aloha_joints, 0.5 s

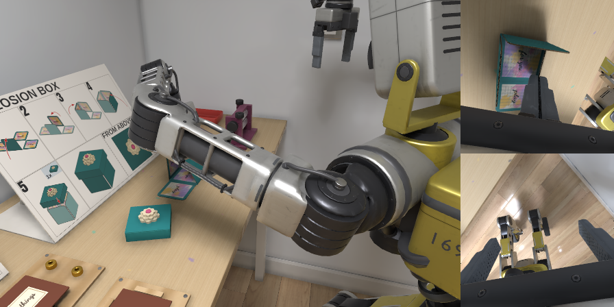R joints 158 34 -123 90 -38 103 -134, 357 -187 292, 0 0 -100, 0 -100 0, 110. L joints 107 24 -106 56 -54 98 -23, 522 153 75, -27 -20 -94, -77 -54 33, 1. Torso joints 231. Base. Camera -167 557 462, 70 -55 -45, -62 -78 0
[1.859, 0.417, -1.846, 0.984, -0.950, 1.716, -0.402, 0.01, 2.758, 0.598, -2.147, 1.572, -0.663, 1.805, -2.347, 1.00, 0.231, 0.000, 0.000, 0.000]

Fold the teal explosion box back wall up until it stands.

[1.907, 0.454, -1.940, 1.182, -1.108, 1.520, -0.312, 0.10, 2.757, 0.597, -2.147, 1.571, -0.662, 1.805, -2.347, 1.00, 0.232, 0.000, 0.000, 0.000]
